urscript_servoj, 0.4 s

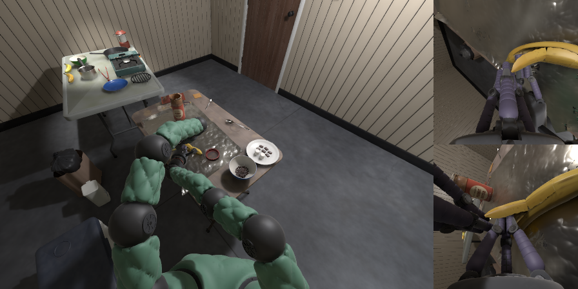R joints -38 73 47 18 62 -49 152, 723 262 52, 96 0 -27, -14 -87 -48, 3. L joints -3 47 20 60 -67 60 46, 714 277 89, 24 54 -81, 16 -84 -51, 9. Torso joints 75. Camera 54 10 844, 66 6 -75, 9 -100 0
servoj([-0.6672, 1.2785, 0.8222, 0.3124, 1.0840, -0.8587, 2.6480]) # right
rq_move(247) # right
servoj([-0.0579, 0.8129, 0.3532, 1.0440, -1.1608, 1.0468, 0.7942]) # left
rq_move(231) # left
set_torso([0.075])

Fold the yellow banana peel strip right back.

servoj([-0.6669, 1.2755, 0.8245, 0.3136, 1.0834, -0.8588, 2.6483]) # right
rq_move(238) # right
servoj([-0.0399, 0.7913, 0.3312, 1.0417, -1.0982, 1.0188, 0.7486]) # left
rq_move(181) # left
